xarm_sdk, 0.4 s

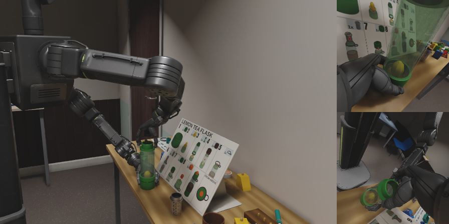R 387 -203 193, 2 0 -100, -37 93 0, 62, tips 12 2 104, 20 77 105, 5 76 105, -9 34 55, -18 33 50. L 388 -201 23, -45 -68 -58, -84 55 0, 56, tips 13 -5 105, 19 -73 105, 5 -74 105, -8 -36 47, -19 -36 43. Base. Camera -244 -1038 586, 64 73 -24, 75 -66 2
right.set_servo_cartesian([386.8, -202.7, 193.2, -179.7, 1.1, -158.2])
right.set_gripper_position(649)
right.move_thumb(12.2, 2.3, 104.3)
right.move_index(20.2, 76.6, 105.4)
right.move_middle(5.1, 76.3, 105.4)
right.move_ring(-8.7, 34.5, 54.8)
right.move_little(-18.0, 32.8, 49.6)
left.set_servo_cartesian([388.2, -200.9, 23.4, 179.7, -54.3, -123.0])
left.set_gripper_position(587)
left.move_thumb(12.7, -5.1, 104.8)
left.move_index(19.3, -72.8, 105.1)
left.move_middle(4.7, -73.8, 105.1)
left.move_ring(-8.2, -36.2, 47.3)
left.move_little(-18.6, -35.5, 42.6)
base.move(0.0, 0.0, 0.0)

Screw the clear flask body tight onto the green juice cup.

right.set_servo_cartesian([385.8, -201.3, 192.4, -179.5, 0.8, -111.6])
right.set_gripper_position(645)
right.move_thumb(12.1, 2.7, 104.3)
right.move_index(20.2, 76.4, 105.4)
right.move_middle(5.1, 76.7, 105.4)
right.move_ring(-8.7, 34.5, 55.0)
right.move_little(-17.7, 32.9, 49.6)
left.set_servo_cartesian([388.4, -200.6, 23.5, 179.7, -54.3, -123.0])
left.set_gripper_position(429)
left.move_thumb(13.8, -36.0, 99.7)
left.move_index(18.5, -57.4, 103.5)
left.move_middle(4.5, -58.9, 102.1)
left.move_ring(-8.3, -35.5, 47.2)
left.move_little(-18.3, -35.6, 42.5)
base.move(-0.1, 0.0, 0.0)
